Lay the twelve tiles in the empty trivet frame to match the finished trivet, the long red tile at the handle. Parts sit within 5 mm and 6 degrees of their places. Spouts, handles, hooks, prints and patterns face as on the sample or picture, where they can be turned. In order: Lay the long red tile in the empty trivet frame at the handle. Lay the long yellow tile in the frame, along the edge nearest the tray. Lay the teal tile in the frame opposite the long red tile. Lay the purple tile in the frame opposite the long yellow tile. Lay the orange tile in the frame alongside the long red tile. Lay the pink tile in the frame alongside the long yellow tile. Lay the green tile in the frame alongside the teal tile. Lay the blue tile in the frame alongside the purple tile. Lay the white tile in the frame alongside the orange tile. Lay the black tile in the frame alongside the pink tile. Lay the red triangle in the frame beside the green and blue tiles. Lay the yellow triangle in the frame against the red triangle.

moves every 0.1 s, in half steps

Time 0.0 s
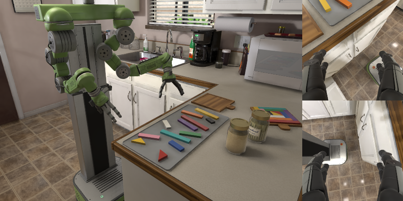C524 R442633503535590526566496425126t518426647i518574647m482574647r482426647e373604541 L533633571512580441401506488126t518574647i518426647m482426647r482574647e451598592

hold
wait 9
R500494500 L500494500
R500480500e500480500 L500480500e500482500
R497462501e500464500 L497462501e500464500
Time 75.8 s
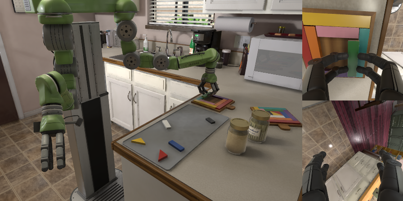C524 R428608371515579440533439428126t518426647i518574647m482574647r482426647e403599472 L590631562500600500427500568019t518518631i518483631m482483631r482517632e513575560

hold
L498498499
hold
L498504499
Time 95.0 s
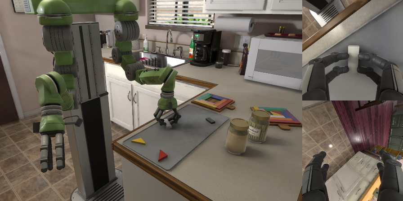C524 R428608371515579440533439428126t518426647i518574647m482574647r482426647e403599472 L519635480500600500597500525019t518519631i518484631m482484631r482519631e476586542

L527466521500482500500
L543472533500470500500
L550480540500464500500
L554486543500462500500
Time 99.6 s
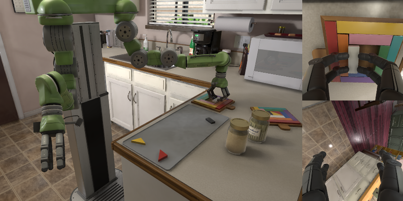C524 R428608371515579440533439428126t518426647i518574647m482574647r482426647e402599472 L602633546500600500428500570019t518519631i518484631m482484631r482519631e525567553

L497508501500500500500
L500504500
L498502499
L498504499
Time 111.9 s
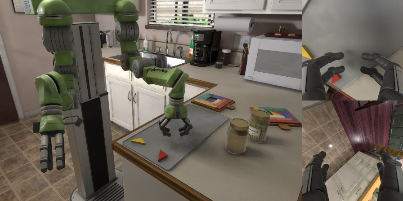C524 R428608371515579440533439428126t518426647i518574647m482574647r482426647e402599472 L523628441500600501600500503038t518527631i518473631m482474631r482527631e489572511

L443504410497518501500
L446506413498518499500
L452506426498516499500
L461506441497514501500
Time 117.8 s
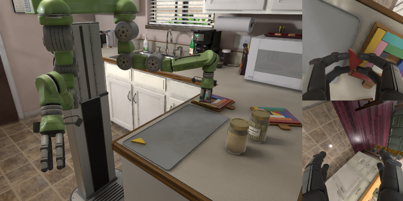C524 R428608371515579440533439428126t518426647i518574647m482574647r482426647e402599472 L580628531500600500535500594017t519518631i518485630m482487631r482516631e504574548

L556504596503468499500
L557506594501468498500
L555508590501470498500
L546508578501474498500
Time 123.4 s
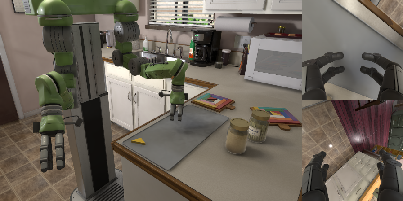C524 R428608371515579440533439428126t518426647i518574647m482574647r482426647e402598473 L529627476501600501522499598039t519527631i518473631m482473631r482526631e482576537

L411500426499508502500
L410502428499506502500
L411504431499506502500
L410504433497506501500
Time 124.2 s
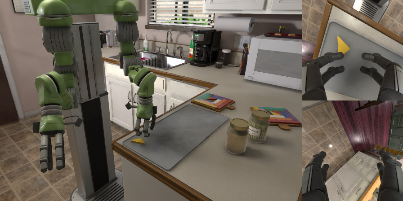C524 R428608371515579440533439428126t518426647i518574647m482574647r482426647e402598473 L492630447500600501531499595039t519527631i518473631m482473631r482526631e474573522

L459508472497504501500
L476508485
L489504495
hold
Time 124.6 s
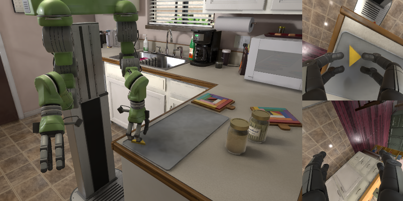C524 R428608371515579440533439428126t518426647i518574647m482574647r482426647e402598473 L486631442500600500532500595039t519527631i518473631m482473631r482526631e472573519

L501498503
hold
hold
hold
L502498504
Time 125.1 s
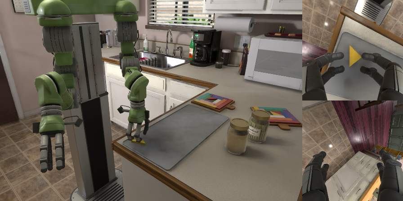C524 R428608371515579440533439428126t518426647i518574647m482574647r482426647e402598473 L486631442500600500532500595039t519527631i518473631m482473631r482526631e472573519

L503498507
hold
hold
hold
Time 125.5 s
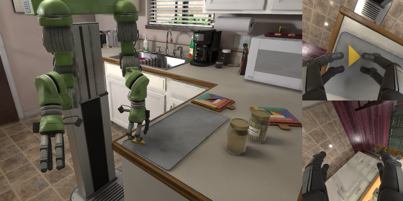C524 R428608371515579440533439428126t518426647i518574647m482574647r482426647e402598473 L486631443500600500532500595039t519527631i518473631m482473631r482526631e472574519

L499516502t500496500i500503500m500503500r500497500
L499530502t500493500i500506500m500506500r500494500
L499532502
L501522503t500497500i500506500m500506500r500494500
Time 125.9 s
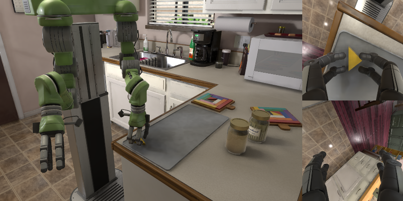C524 R428608371515579440533439428126t518426647i518574647m482574647r482426647e402598473 L486637443500600500532500595027t519521631i518478631m482478631r482521631e472576519

L500512504t500499500i500506500m500506500r500494500
L500504504500500500500t500499500i500506500m500506500r500494500
Lt500498500i500506500m500506500r500494500
Lt500497500i500506500m500506500r500494500
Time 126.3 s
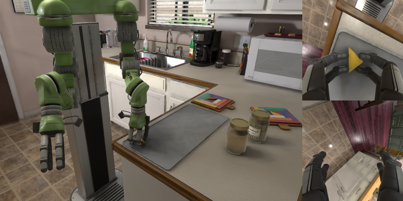C524 R428608371515579440533439428126t518426647i518574647m482574647r482426647e402598473 L486638443500600500533500595019t519519631i518484631m482485631r482515632e472576519

Lt500496499i500503499m500501499r500499499
Lt500496500i500500499
Lt500499499i500504498m500504498r500495497
Lt500497498i500508496m500509496r500491496
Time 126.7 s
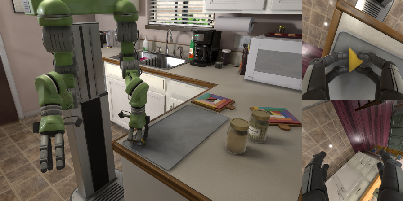C524 R428608371515579440533439428126t518426647i518574647m482574647r482426647e402598473 L486638443500600500532500595016t519517631i518485631m482485631r482515631e472576519

Lt500496497i500510495m500511495r500490495
Li500509496m500509496
L499498502
L501490503500492500500
L501480506500482500500
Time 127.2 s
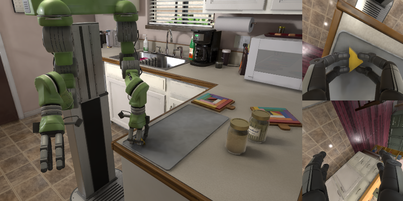C524 R428608371515579440533439428126t518426647i518574647m482574647r482426647e402598473 L486637443500600500531500595016t519518631i518486631m482486631r482516631e472576519

L508472510500472500500
L517470518500464500500
L531474526500460500500
Re501498498 L543480533500460500500e511506521
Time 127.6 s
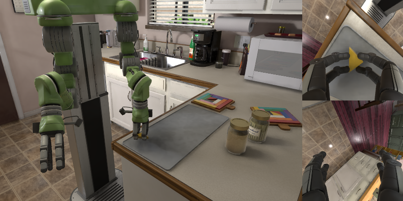C524 R428608371515579440533439428126t518426647i518574647m482574647r482426647e402598473 L489632445500600500507500600016t519518631i518486631m482486631r482516631e473573521

L552484541500460500500
L556488546500460500500
L558488547500458500500
L558490547500458500500
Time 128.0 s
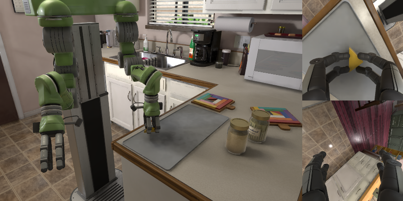C524 R428608371515579440533439428126t518426647i518574647m482574647r482426647e402598473 L501629454500600500477500597016t519518631i518486631m482486631r482516631e476573527

L558492547501460498500
L559494548501460498500
L558494547500460500500t500495496r500489495
L558494547500460500500
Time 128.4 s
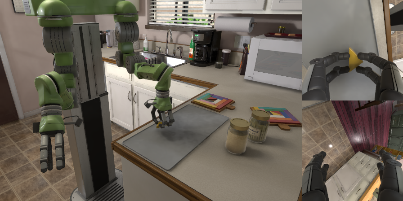C524 R428608371515579440533439428126t518426647i518574647m482574647r482426647e402598473 L513628464500600500450500586016t519518631i518486631m482486631r482516631e479573532

L558494550501460498500
L558496550501460498500
L556498551500460500500
L554496550500460500500
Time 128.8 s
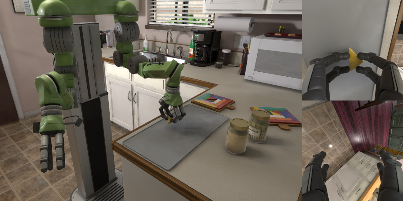C524 R428608371515579440533439428126t518426647i518574647m482574647r482426647e402598473 L526627474500600500427500568015t519517630i518486631m482486631r482516632e481574536

L556496551503458499500
L556496551501458498500
L555498553500460500500
L552498553500460500500
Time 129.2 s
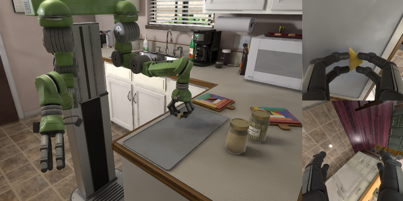C524 R428608371515579440533439428126t518426647i518574647m482574647r482426647e402598473 L538627484500600500410500543015t519517630i518486631m482486631r482516632e484574539

L552498553501460498500
L551498555501460498500i500507497
L551498555501460498500
L551498555500460500500
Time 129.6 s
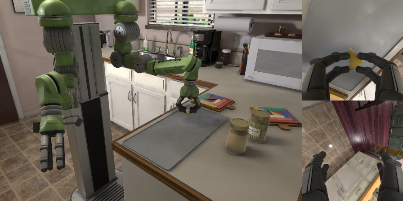C524 R428608371515579440533439428126t518426647i518574647m482574647r482426647e402598473 L549627495500600500401500515015t519517630i518486631m482486631r482515632e488573541

L551498555500460500500
L550500557501460498500
L549500558501460498500
L547500557501460498500t499495496i500509496m500509496r500488494
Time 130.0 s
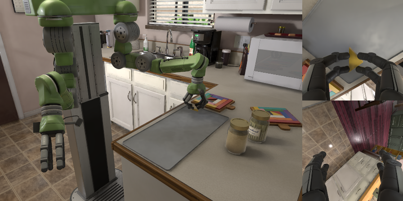C524 R428608371515579440533439428126t518426647i518574647m482574647r482426647e402598473 L560627506499600500401499485015t519517630i518486631m482486631r482515632e493572544

L546498559501460498500
L546500559501460498500r500489494
L546500559500458500500t500495497i500508496r500490495
L544500558500458500500
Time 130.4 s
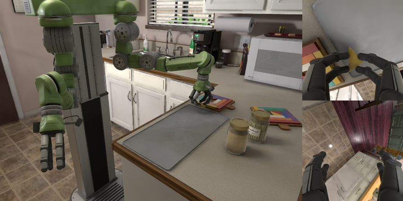C524 R428608371515579440533439428126t518426647i518574647m482574647r482426647e402598473 L570627518499600500410499457017t518518630i518486632m482485632r482515632e498570546

L543500560501460498500
L545502561501460498500t500495498
L545502561501460498500
L543502560501460498500t500494498i500510495m500510495r500489494
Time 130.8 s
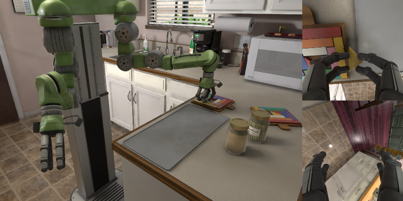C524 R428608371515579440533439428126t518426647i518574647m482574647r482426647e402598473 L580628531499600500427499432016t518518630i518486632m482485632r482515632e505569549

L541502559501460498500t500493497i500511494m500511494r500488493
L543502560499460497500i500512494m500512494r500487493
L541504556501460498500
L537506551501460498500
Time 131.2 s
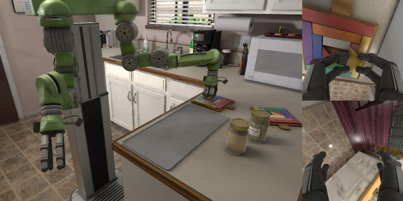C524 R428608371515579440533439428126t518426647i518574647m482574647r482426647e402598473 L589629543499600500450500414016t519518630i518486632m482486632r482515632e513567553

L531506545501460498500t500493496
L525506539501460498500
L520504529501460498500
L512504522498460499500t500494497i500510494m500510495r500489494
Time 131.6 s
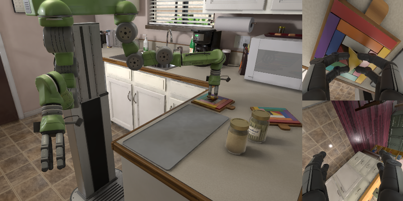C524 R428608371515579440533439428126t518426647i518574647m482574647r482426647e402598473 L595630551499600500477500403016t519518630i518486632m482486632r482515632e518565556

L508504514498460499500t500495497i500509495m500509495r500490494
L504506509501462498500i500510494m500510494r500489493
L502500504501476498500i500509495m500509495r500490494
hold
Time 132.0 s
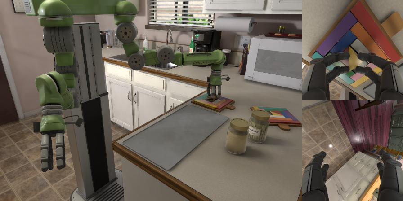C524 R428608371515579440533439428126t518426647i518574647m482574647r482426647e402598473 L597632553500600500502500400016t519518630i518486631m482486632r482515632e520564557

Lt500496498r500490495
hold
hold
hold
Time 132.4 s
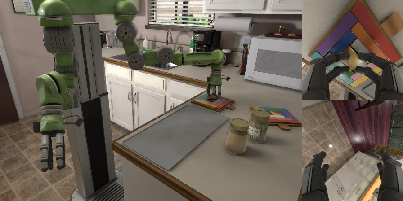C524 R428608371515579440533439428126t518426647i518574647m482574647r482426647e402598473 L597631553500600500502500400016t519518630i518486631m482486632r482515632e520564557

L496498500
L494498499
hold
hold
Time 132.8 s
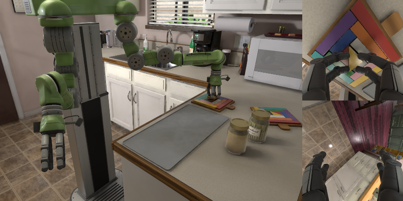C524 R428608371515579440533439428126t518426647i518574647m482574647r482426647e402598473 L596632553500600500502500400016t519518630i518486631m482486631r482515632e519564557

L497498501500498500500
hold
L497500501500500500500
L497504501500502500500
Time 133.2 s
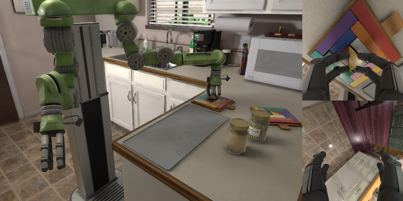C524 R428608371515579440533439428126t518426647i518574647m482574647r482426647e402598473 L596632553500600500503500400016t519518630i518486631m482486631r482515632e519564557

L497510501
L497512501500502500500
L497510501
L497508501
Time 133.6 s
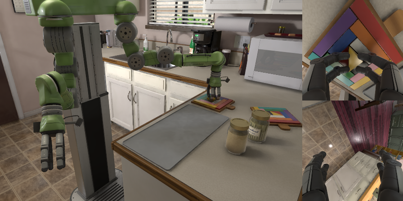C524 R428608371515579440533439428126t518426647i518574647m482574647r482426647e402598473 L596634553499600500501500400016t519518630i518486631m482486631r482515632e520565557

L497506501
L497504501
Le496536500
Le496534500
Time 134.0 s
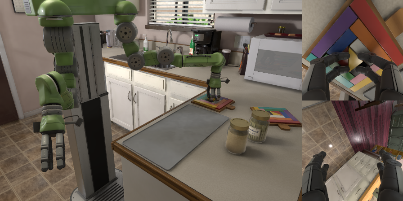C524 R428608371515579440533439428126t518426647i518574647m482574647r482426647e402598473 L596635553499600500501500400016t519518630i518486631m482486631r482515632e520566556

Le496530500
hold
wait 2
L497500501t500498499i500504498m500504498r500495498
Lt500499500i500501500m500501500r500499500
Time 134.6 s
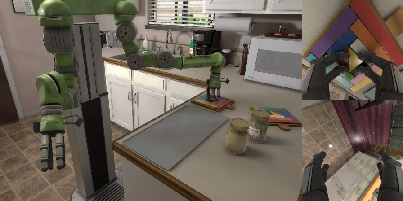C524 R428608371515579440533439428126t518426647i518574647m482574647r482426647e402598473 L596636553499600500501500400016t519518630i518486631m482486632r482515632e519569557

L497500501t500501500i500499500m500499500r500501500
Lt500502500i500498500m500498500r500502500
L497492501t500503500i500497500m500497500r500503500
L497482501t500504500i500496500m500496500r500504500
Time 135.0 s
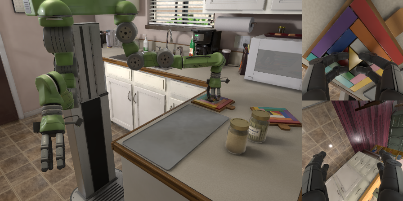C524 R428608371515579440533439428126t518426647i518574647m482574647r482426647e402598473 L596635553499600500501500400020t519520630i518484631m482484632r482517632e519569557

L497466501499500497500t500508501i500490500m500490500r500510500
L496454500500500493500t500512501i500486499m500486499r500513499
L496440500500500481500t500513506i500483505m500483505r500516505
L493436500498500473500t500514512i500482512m500484511r500515511
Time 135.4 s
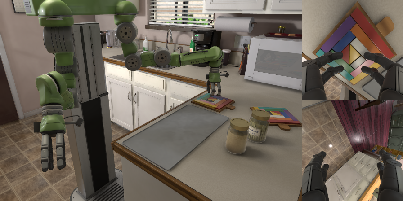C524 R428608371515579440533439428126t518426647i518574647m482574647r482426647e402598473 L596625553509600500501500400050t519534635i518468634m482468634r482532635e515567557

L493442500498500468500t499514513i500484514m500484514r500516514
L493454500498500468500t499508509
L494462501499500467500i500496504
L497466501499500467500t500501501
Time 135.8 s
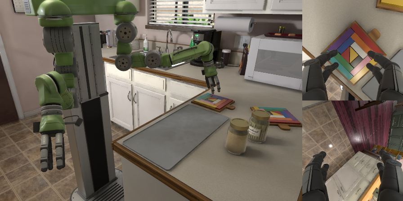C524 R428608371515579440533439428126t518426647i518574647m482574647r482426647e402598473 L596615553532595499501498400074t518544647i518454646m482455646r482546646e502571557

L497470501498500468500t500500499
L494472501498500468500t500501499
L494476501499500471500t500501500
L494480501499500476500
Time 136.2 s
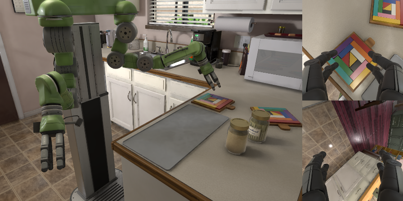C524 R428608371515579440533439428126t518426647i518574647m482574647r482426647e402598473 L596609553552585498500497400075t518546646i518454646m482455646r482546646e490576558

L497488501498500485500
L499494502499500490500
L499498502
hold
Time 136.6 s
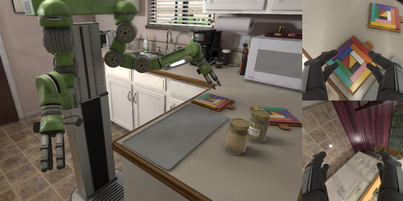C524 R428608371515579440533439428126t518426647i518574647m482574647r482426647e402598473 L596608553557582497500496400076t518546646i518454646m482455646r482545646e486578558

hold
hold
hold
hold
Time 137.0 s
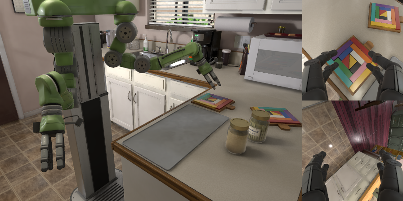C524 R428608371515579440533439428126t518426647i518574647m482574647r482426647e402598473 L596608553557582497500496400076t518546646i518454646m482455646r482545646e486578558

hold
hold
hold
hold
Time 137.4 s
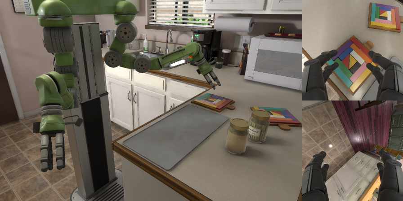C524 R428608371515579440533439428126t518426647i518574647m482574647r482426647e402598473 L596608553557582497500496400076t518546646i518454646m482455646r482545646e486578558

done
